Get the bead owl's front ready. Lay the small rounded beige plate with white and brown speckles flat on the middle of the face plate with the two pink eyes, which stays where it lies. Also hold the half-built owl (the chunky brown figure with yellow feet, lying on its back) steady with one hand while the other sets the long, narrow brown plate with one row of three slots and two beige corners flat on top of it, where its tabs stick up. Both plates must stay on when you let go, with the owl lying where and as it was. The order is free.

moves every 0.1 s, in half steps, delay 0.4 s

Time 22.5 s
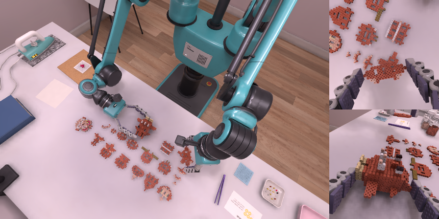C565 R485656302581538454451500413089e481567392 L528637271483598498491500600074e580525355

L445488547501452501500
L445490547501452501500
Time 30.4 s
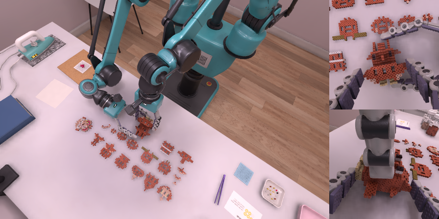C565 R485656302581537454451500413089e481567391 L490642303488596475413502549074e563522372

L502500496501500501500
L502500493503500500500
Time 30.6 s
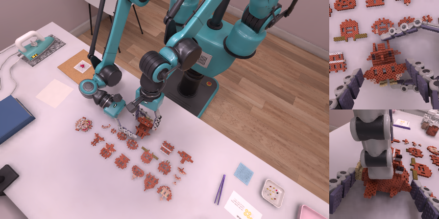C565 R485656302581537454451500413089e481567391 L490642303488596474413502549074e563522372

L502500493509500495500
L500500494515500492500
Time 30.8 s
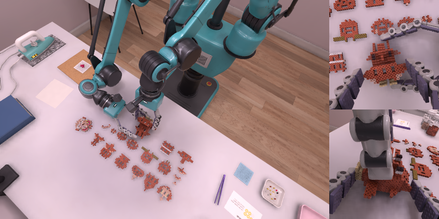C565 R485656302581537454451500413089e481567391 L490642303488596474413502549074e563522372

L499500496518500490500
L500500497519500491500
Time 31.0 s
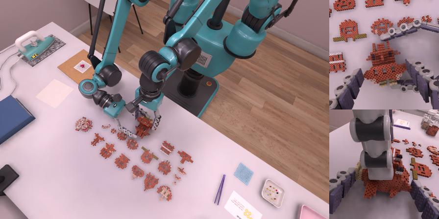C565 R485656302581537454451500413089e481567391 L490642303487596475413501549074e563522372

L501500499513500494500
L503500500506500497500
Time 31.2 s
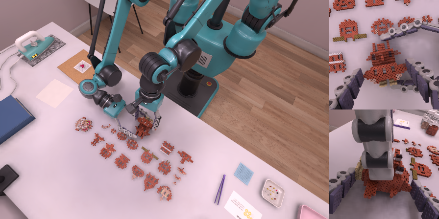C565 R485656302581537454450501413089e481567391 L490642303490597479413501549074e563523371

hold
L503500503
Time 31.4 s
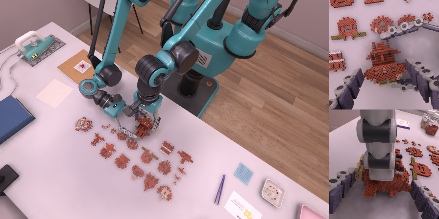C565 R485656302581537454450501413089e481567391 L490642302492598483413501549074e561525369

hold
L501498501
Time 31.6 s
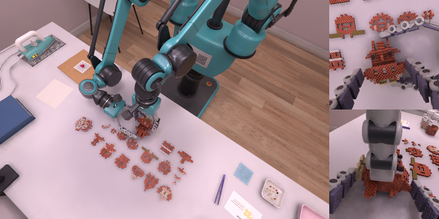C565 R485656302581537454450501413089e481567391 L490642302494599487413501549074e561526368

hold
hold
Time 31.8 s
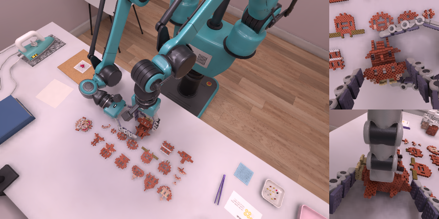C565 R485656302581538454451500413089e481567391 L490642302494599487413501549074e561526368

L501502501
L501504501501500499500
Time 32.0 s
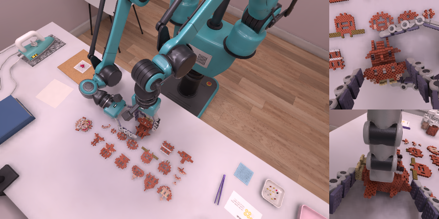C565 R485656302581538454451500413089e481567391 L490643302494599487413501549074e561526368

L501508501
L501508501
L501510501
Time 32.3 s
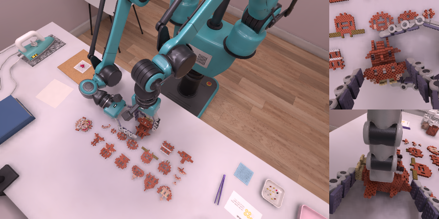C565 R485656302581537454451500413089e481567391 L490643302494599487413501549074e561526368

L501510501
L501510501
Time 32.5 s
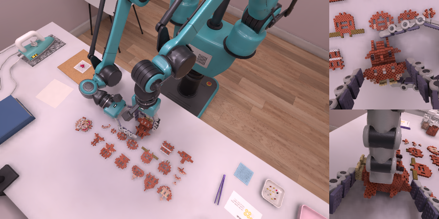C565 R485656302581537454451500413089e481567391 L490644303494599487413501549074e560526368

L501508501
L503506500
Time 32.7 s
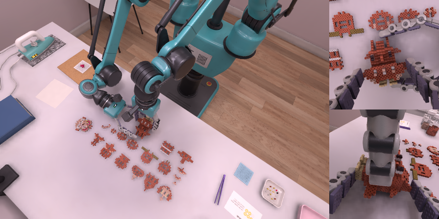C565 R485656302581537454451500413089e481567391 L490645303494599487413502549074e560527368

hold
hold
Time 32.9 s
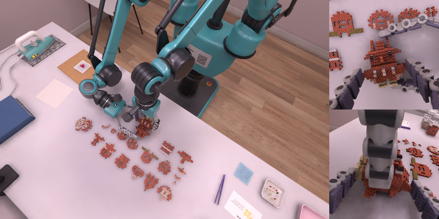C565 R485656302581537454451500413089e481567391 L490646303494599487413502549074e560527367

L501498501500500500515
hold
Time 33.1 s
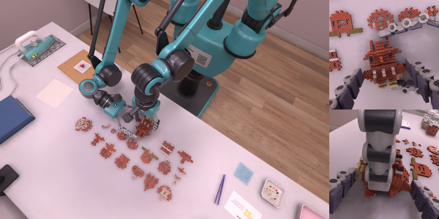C565 R485656302581537454451500413089e481567391 L490647303494599487413502549074e559528367

hold
hold
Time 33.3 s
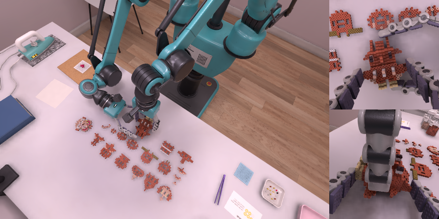C565 R485656302581538454451500413089e481567391 L490647303494599487413501549074e559528367

hold
hold
R503498500500500500523 L503496500
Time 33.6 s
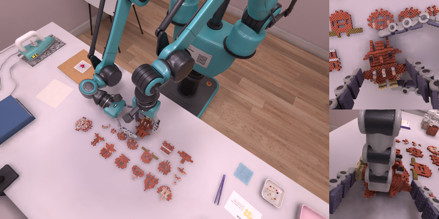C565 R485656302581537454451500413089e481567391 L490647303494599487413501549078e559528367

L503484500
L504470499
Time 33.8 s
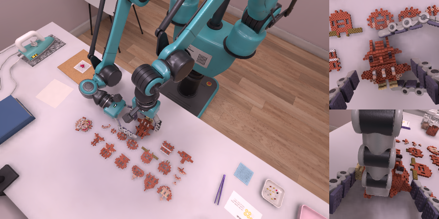C565 R485656302581537454451500413089e481567391 L490647303494599487413501549089e559528367

L507456499
R500494503 L511444498
R487488509 L523430496
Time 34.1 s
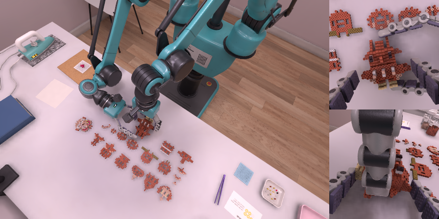C565 R485656302581537454451500413096e481567391 L490646303494599487413501549089e559528367

R472480517 L534416493
R455468527 L550404495
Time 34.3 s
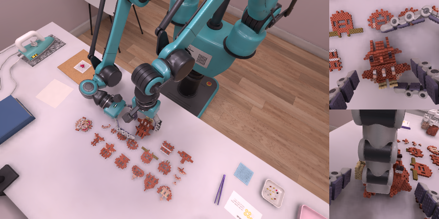C565 R485656302581537454451500413112e481567391 L490643302494599487413501549089e561526368

R440456535 L559398500
R427436542 L566398510
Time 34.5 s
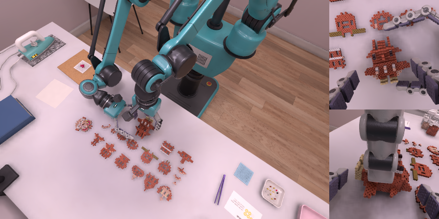C565 R485656302581537454451500413112e481567392 L491640302494599487413501549089e563524369

R418418547 L564404517
R418402550 L547432517
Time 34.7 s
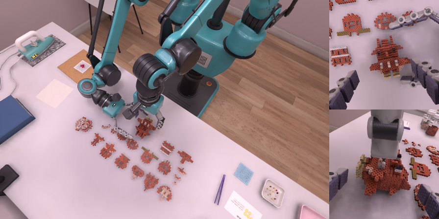C565 R483654304581537454451500413112e479566393 L494633301494599487413501549089e567520372

R427398544 L528462510
R449422530
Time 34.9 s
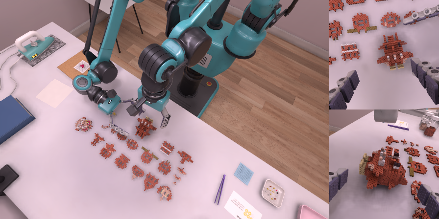C565 R476650307581537454451500413112e477563396 L500623302494599487413501549089e573516376

hold
hold
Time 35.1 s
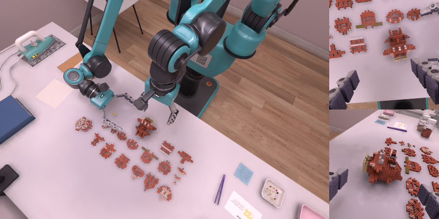C565 R470644310581537454451500413112e475559400 L504617303494599487413501549089e578512380

R501494501
hold
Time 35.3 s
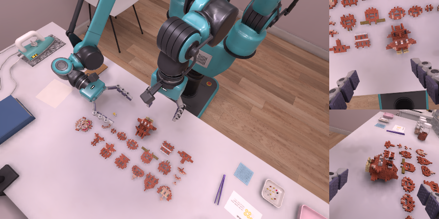C565 R464636314581538454451500413112e475555403 L506614304494599487413501549089e579511381

hold
hold
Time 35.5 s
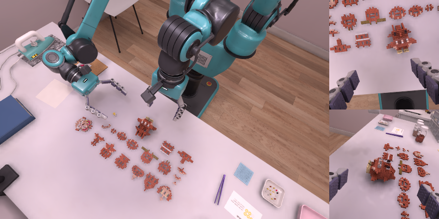C565 R462633315581538454451500413112e475554404 L506614303494599487413501549089e579511381

hold
hold
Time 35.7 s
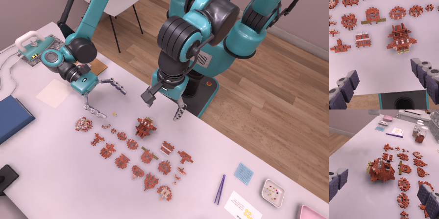C565 R462633315581537454451500413112e475554404 L506614303494599487413501549089e579511381

L501496501
hold
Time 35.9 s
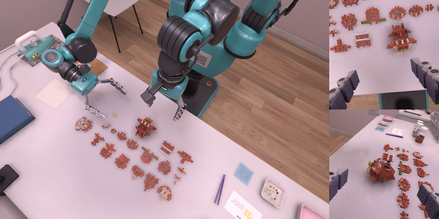C565 R462633315581537454451500413112e475554404 L506614303494599487413501549089e579511381

hold
hold
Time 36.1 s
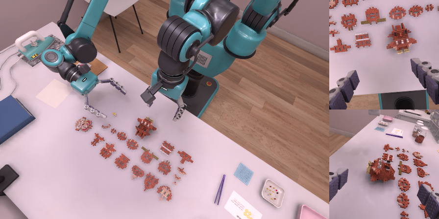C565 R462633315581537454451500413112e475554404 L506614303494599487413501549089e579511381

hold
hold
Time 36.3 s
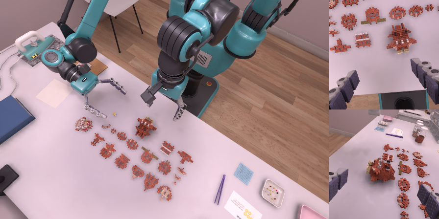C565 R462633315581537454451500413112e475554404 L506614303494599487413501549089e579511381

done
